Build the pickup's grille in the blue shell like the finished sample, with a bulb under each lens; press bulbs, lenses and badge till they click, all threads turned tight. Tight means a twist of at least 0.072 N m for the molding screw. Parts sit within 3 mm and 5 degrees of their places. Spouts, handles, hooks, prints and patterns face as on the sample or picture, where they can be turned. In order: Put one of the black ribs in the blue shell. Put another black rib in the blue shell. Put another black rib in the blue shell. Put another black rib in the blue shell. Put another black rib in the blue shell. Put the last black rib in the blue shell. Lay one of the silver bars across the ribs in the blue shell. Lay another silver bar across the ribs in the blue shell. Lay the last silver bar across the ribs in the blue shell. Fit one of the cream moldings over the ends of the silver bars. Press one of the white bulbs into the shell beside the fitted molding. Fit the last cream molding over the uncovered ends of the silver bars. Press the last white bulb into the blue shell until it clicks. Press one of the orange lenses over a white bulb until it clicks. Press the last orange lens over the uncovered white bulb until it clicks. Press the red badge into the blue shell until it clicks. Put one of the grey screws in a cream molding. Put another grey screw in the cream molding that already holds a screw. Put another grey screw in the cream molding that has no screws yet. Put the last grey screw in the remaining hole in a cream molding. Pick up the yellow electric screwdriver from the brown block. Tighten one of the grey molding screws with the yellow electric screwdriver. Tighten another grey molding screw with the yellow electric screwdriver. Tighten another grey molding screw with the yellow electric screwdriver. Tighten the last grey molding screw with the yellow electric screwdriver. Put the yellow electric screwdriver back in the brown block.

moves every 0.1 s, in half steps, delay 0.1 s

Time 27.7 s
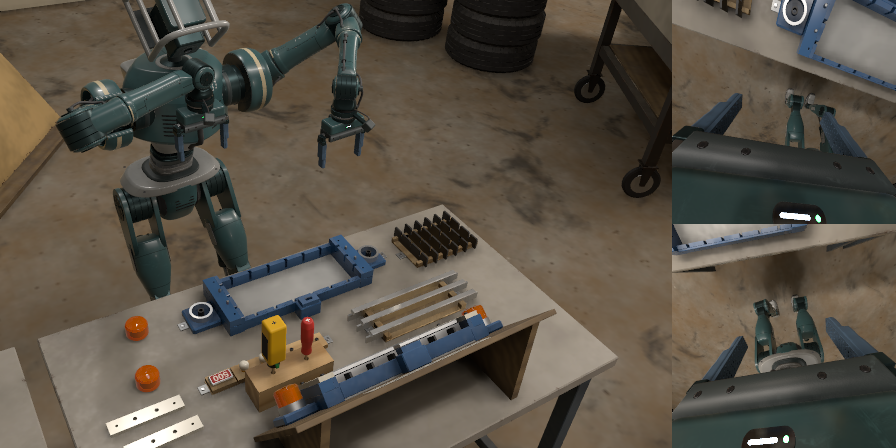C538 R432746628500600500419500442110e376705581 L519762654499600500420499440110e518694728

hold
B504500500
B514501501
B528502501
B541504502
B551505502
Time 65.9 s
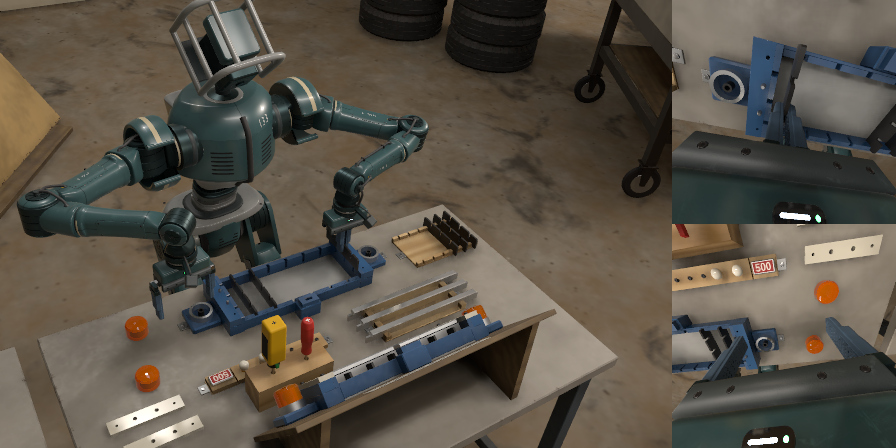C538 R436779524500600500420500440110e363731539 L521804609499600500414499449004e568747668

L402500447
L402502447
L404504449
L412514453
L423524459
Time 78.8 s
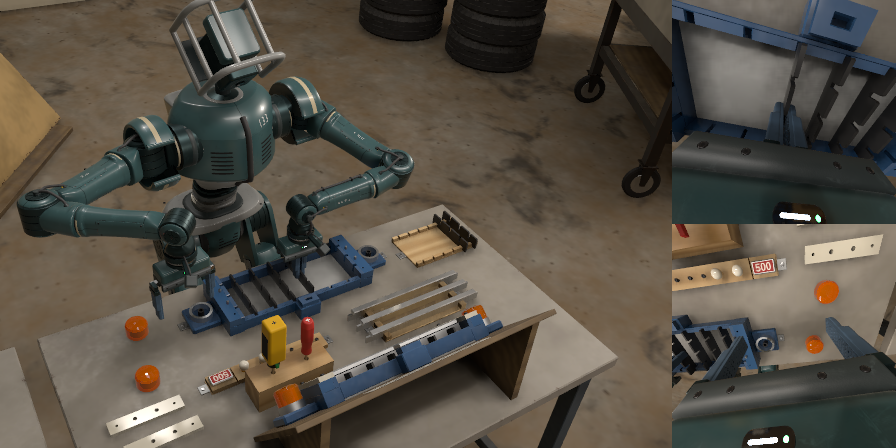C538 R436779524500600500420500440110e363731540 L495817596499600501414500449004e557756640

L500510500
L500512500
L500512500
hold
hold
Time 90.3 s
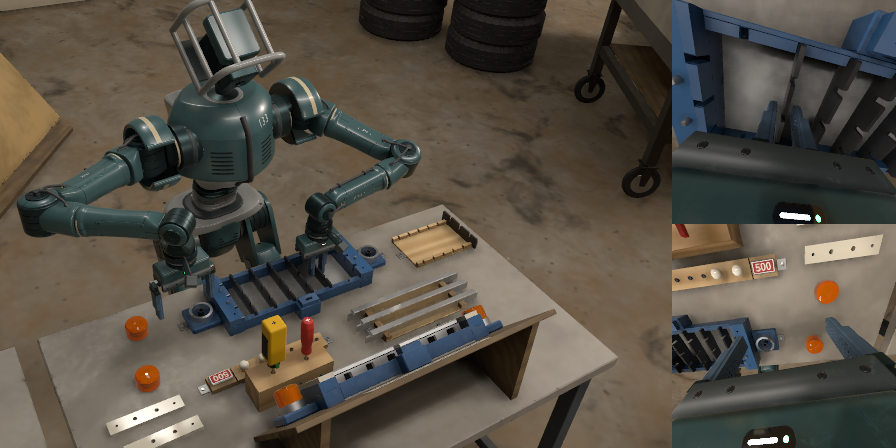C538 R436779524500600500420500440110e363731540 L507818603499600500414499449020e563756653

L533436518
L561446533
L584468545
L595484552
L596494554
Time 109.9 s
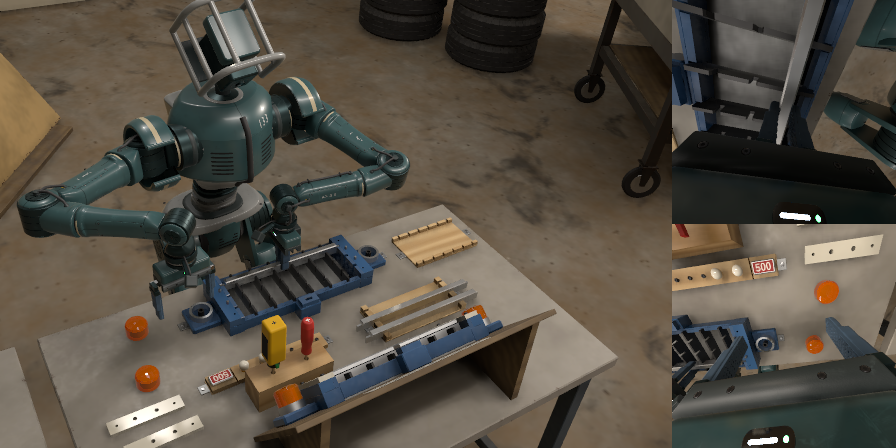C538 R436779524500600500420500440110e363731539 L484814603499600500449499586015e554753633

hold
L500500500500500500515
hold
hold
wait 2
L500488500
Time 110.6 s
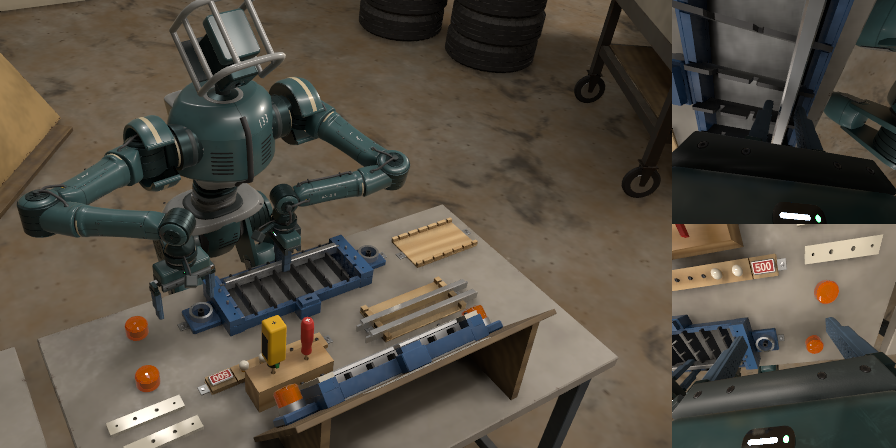C538 R436779524500600500420500440110e363731540 L484814603499600500449499586030e554753633

L503474500
L525460494
L555454485
L584464476
L602482473
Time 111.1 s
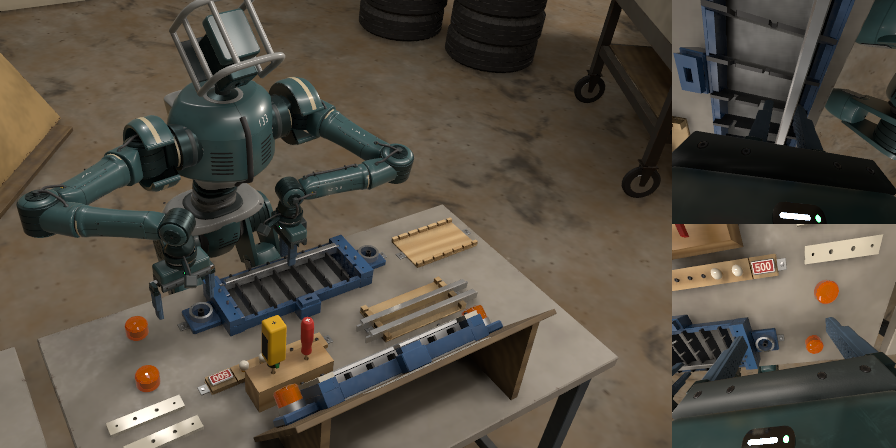C538 R436779524500600500420500440110e363731540 L489806601499600500449499586030e557748636

L610494472
L610498472
L610500472
L610500472
L611500469
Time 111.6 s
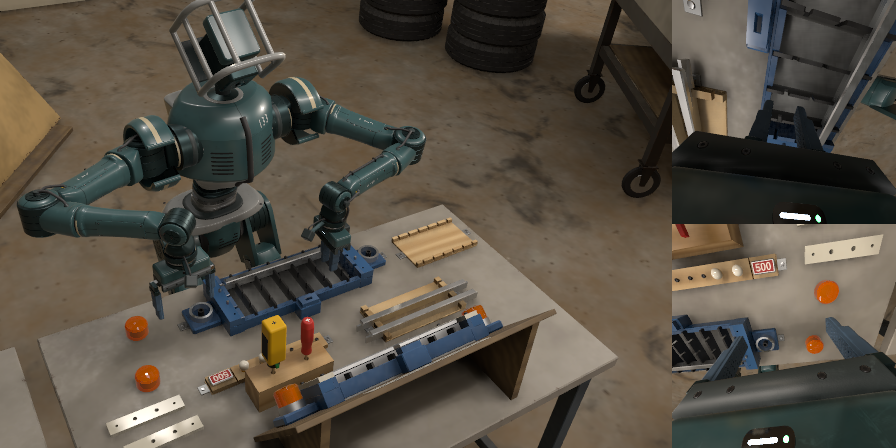C538 R436779524500600500420500440110e363731540 L520804592499600500449499586030e566744654

L611500469e507486520
L609500470
L610500472
L610504472
L608508471
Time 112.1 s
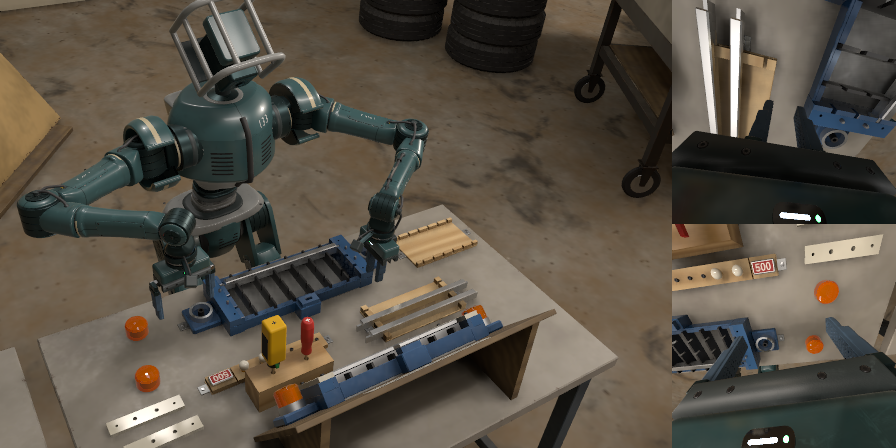C538 R436779524500600500420500440110e363731540 L547804584499600500449499586030e567742657

L599518473
L588528475
L557534483
L524534492
L503522498
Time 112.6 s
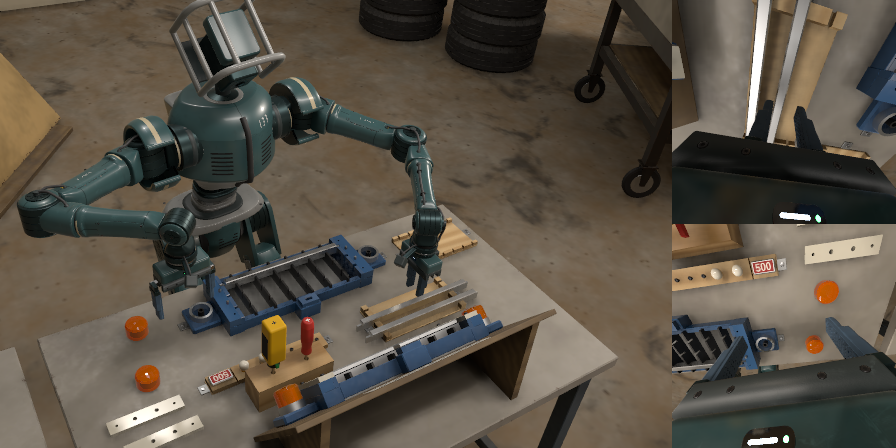C538 R436779524500600500420500440110e363731540 L571809578499600500448499586030e565745653

L499510498
hold
hold
hold
L500508500
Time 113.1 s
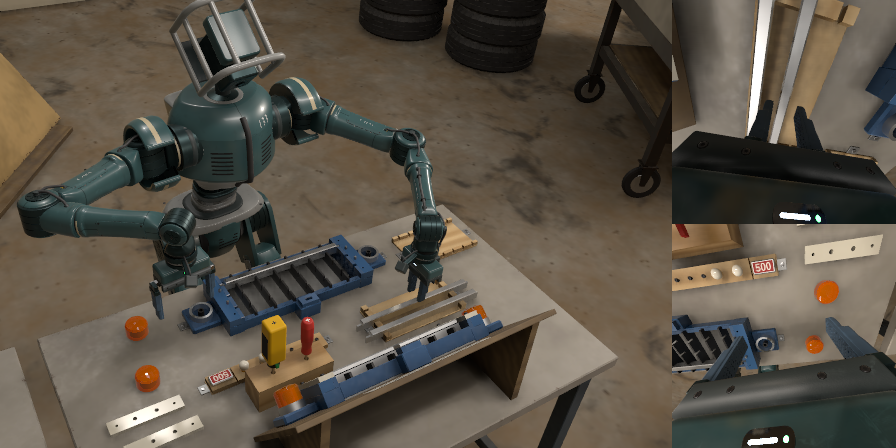C538 R436779524500600500420500440110e363731540 L571812577499600500449500586030e565747652

L500518500
L499528498
L500532497500500500496e496510491
L500528497e496502495
L500518500499500498500e499504496
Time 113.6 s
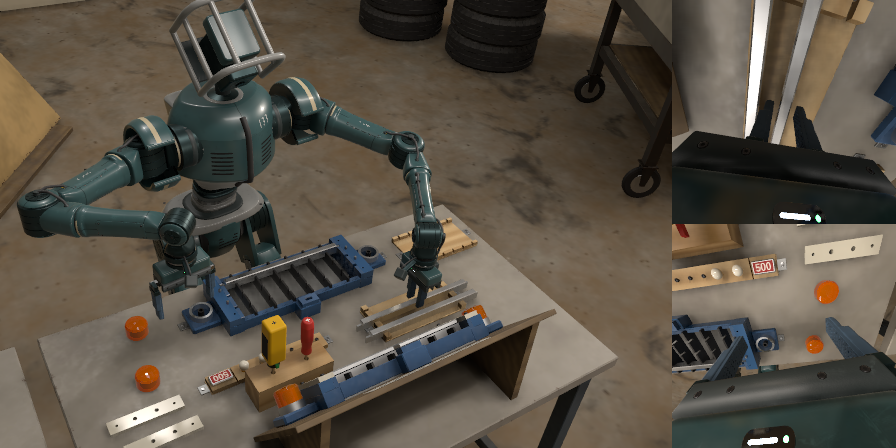C538 R436778524500600500420500440110e363731540 L571818577499600500449500586026e564749651

L500508500
hold
hold
L500500500500500500474
hold
hold
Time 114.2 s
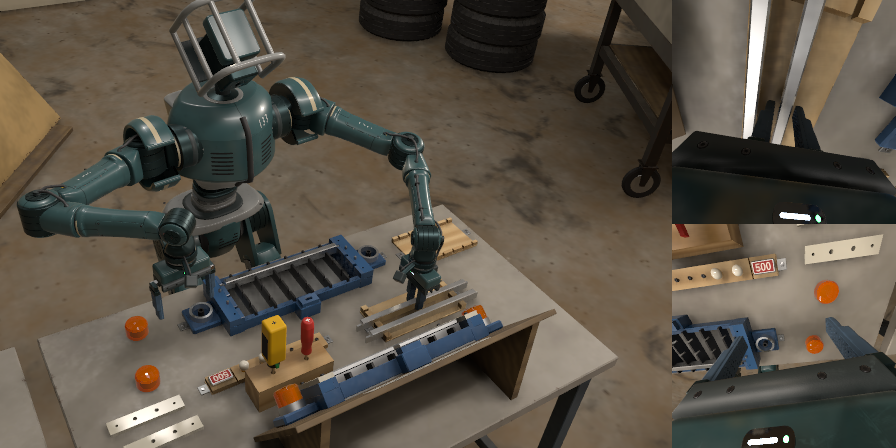C538 R436779524500600500420500440110e363731540 L571820577500600499449501586017e564749651

hold
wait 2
L500486500
L497468500
L487440499
L469422505
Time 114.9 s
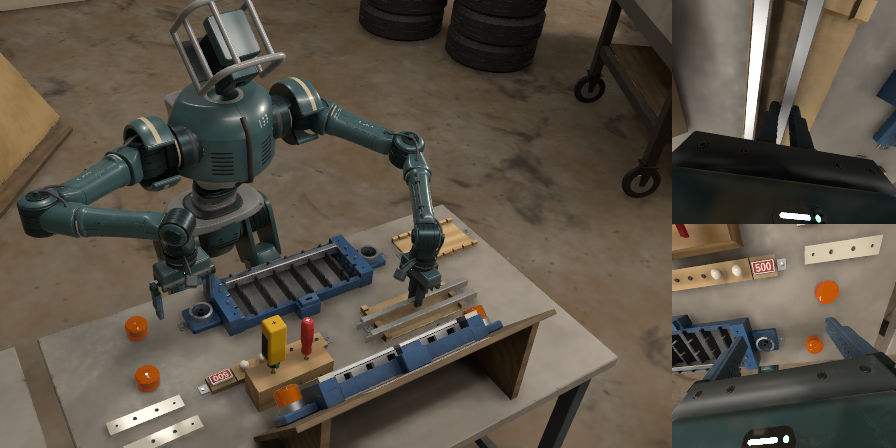C538 R436779524500600500420500440110e363731540 L571816577500600499449501586015e565747652

L441426511
L416444514
L401462517e504482509
L394474517501500502500e500484497
L391484520
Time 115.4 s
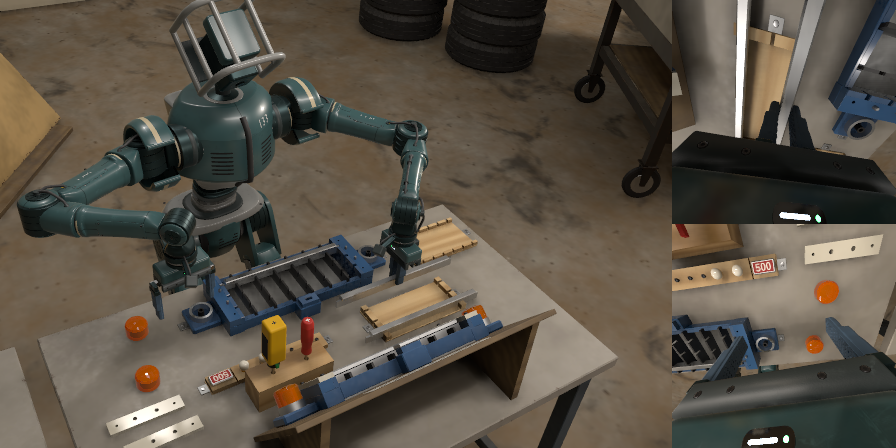C538 R436779524500600500420500440110e363731540 L552801581501600499448501586015e566741655

L388490519
L388494519
L390498518
L390498518
L390500518e479502451
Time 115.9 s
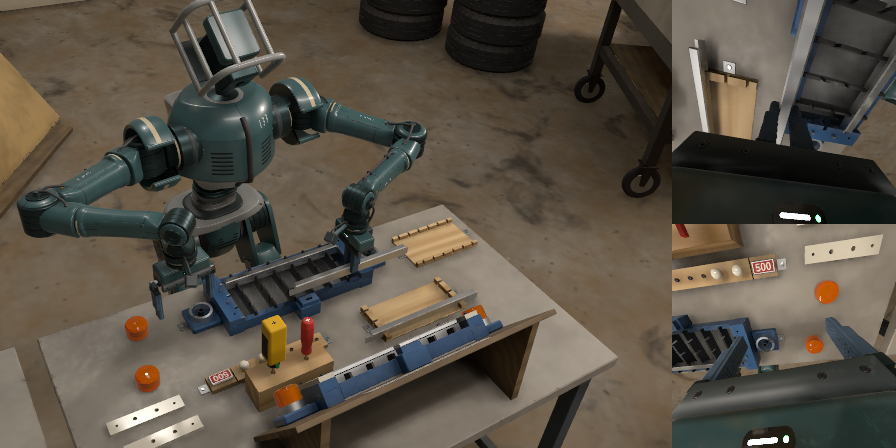C538 R436779524500600500420500440110e363731539 L526799586500600500448500586015e565741651

L390500518e475500444
L392502519e469504441
L399512517e468510442
L413524516
L445530510
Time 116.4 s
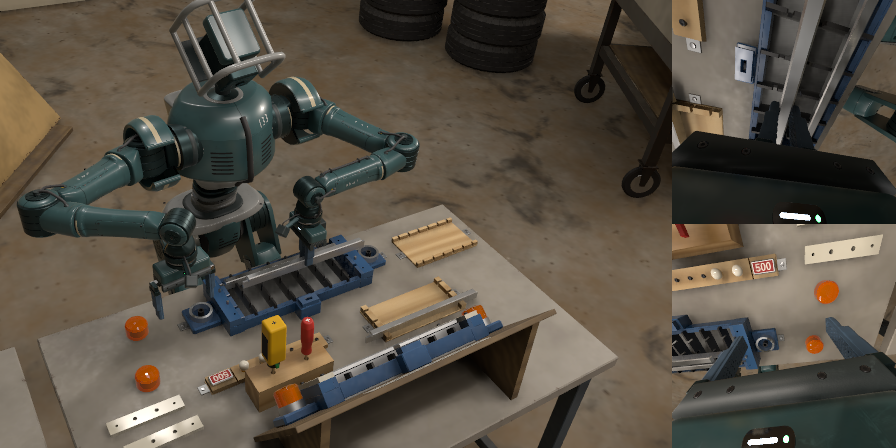C538 R436779524500600500420500440110e363731539 L497800591500600500448500586015e558742636

L476528505
L496518501
hold
hold
hold
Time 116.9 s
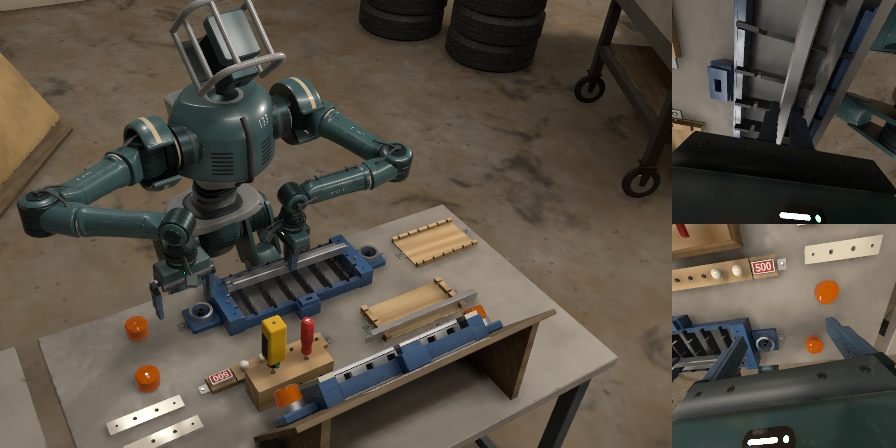C538 R436779524500600500420500440110e363731540 L490806593499600500449500586015e555746632

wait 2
L500500500
L500504500
L500508500
L497510500500502500500
L497510500
L500510500
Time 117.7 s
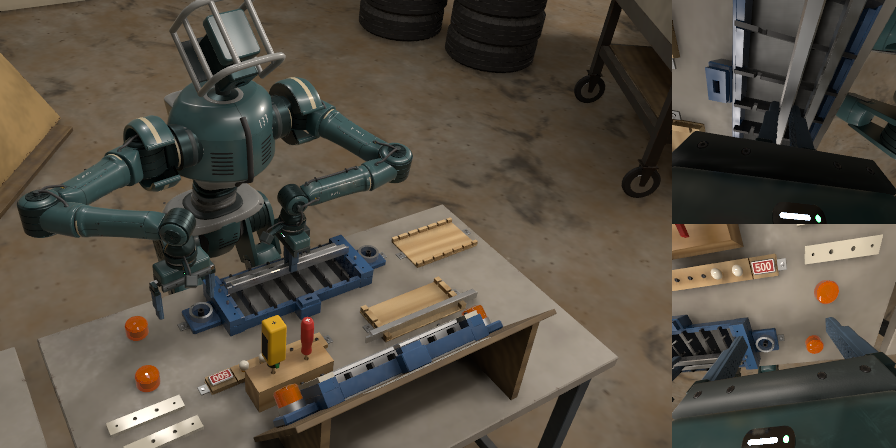C538 R436779524500600500420500440110e363731540 L490807593499600500449500586015e554747632

L500512500
L500512500
L500510500
L501510502
L500510500
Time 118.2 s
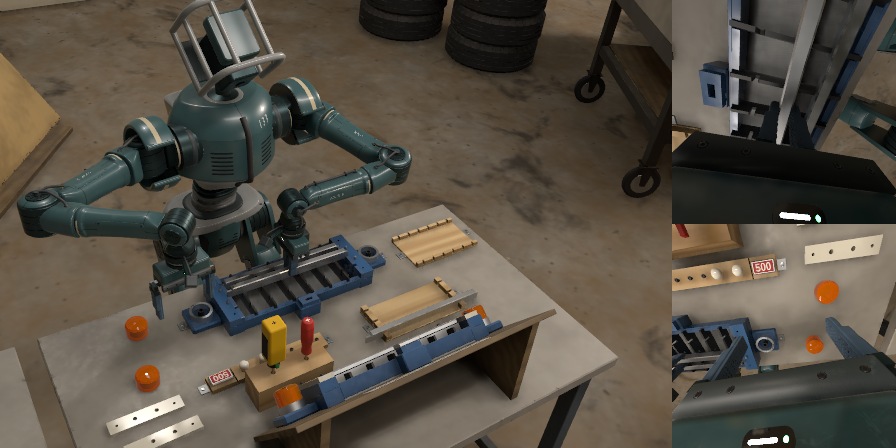C538 R436779524500600500420500440110e363731540 L490810593499600500449500586015e554749632

L500510500
L500510500
L500510500
L500510500
hold
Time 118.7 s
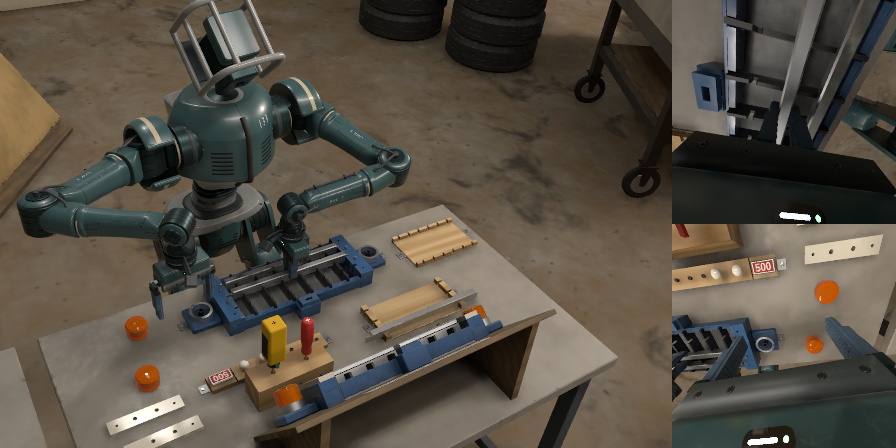C538 R436779524500600500420500440110e363731540 L490813593499600500449500586015e554750632

hold
L498502501500500500515
hold
hold
hold
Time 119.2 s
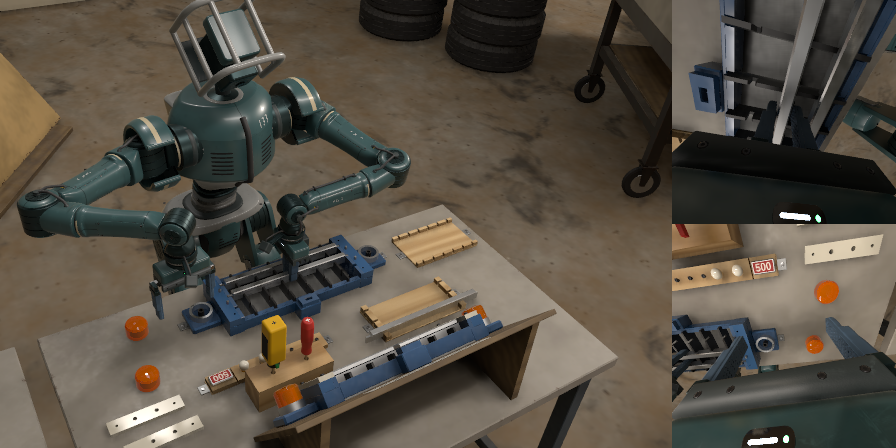C538 R436779524500600500420500440110e363731540 L489814593500600500449500586026e554751632

L500498500
L500484500
L508468497
L533456491
L560454484
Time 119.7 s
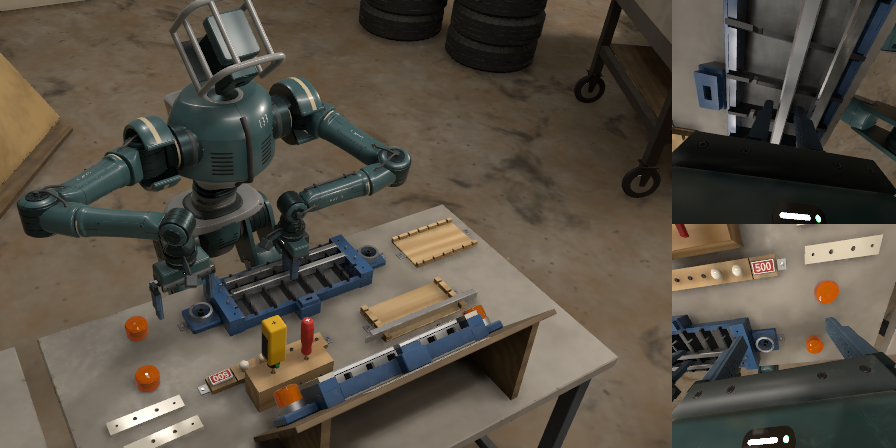C538 R436779524500600500420500440110e363731540 L490811593499600500449500586030e554749632

L587468477
L603484472
L610496472
L612498471e522486544
L610500472
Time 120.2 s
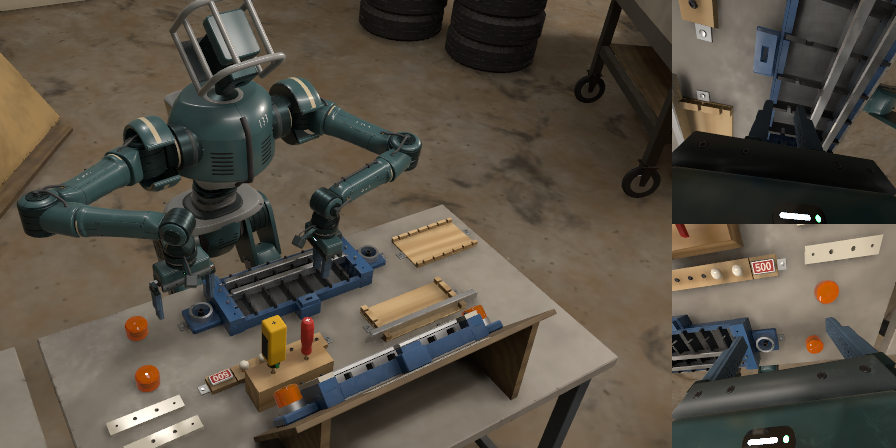C538 R436779524500600500420500440110e363731540 L512804586499600500449500586030e562744644

L610500472
L610502472500498500500
L610500472
L610500472
L609502470
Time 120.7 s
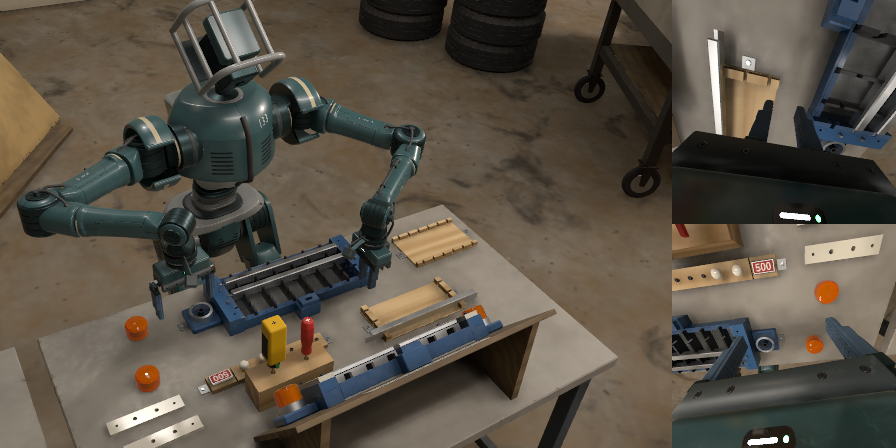C538 R436779524500600500420500440110e363731540 L542804578499600500448499586030e564743650

L609504470e494496485
L608508471e490494473
L599520473e485506469
L581532476
L548536485
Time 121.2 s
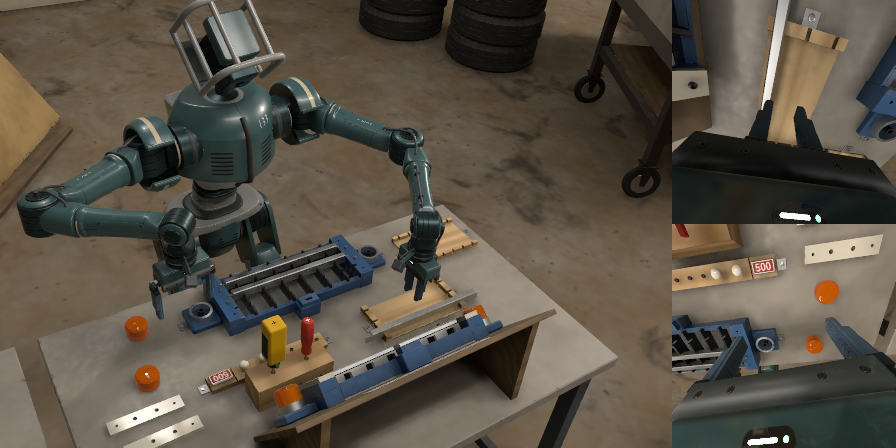C538 R436779524500600500420500440110e363731540 L570806570499600500448499586030e562743645

L520532493
hold
L499506498
L499502498
hold
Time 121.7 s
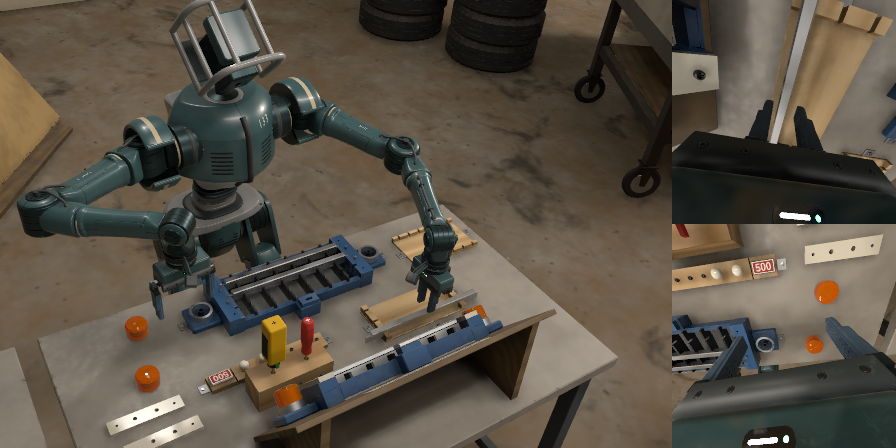C538 R436779524500600500420500440110e363731540 L577813568499600500448500586030e560746641

hold
hold
L500508500
L500518500
L500528500
L500532500502500499496
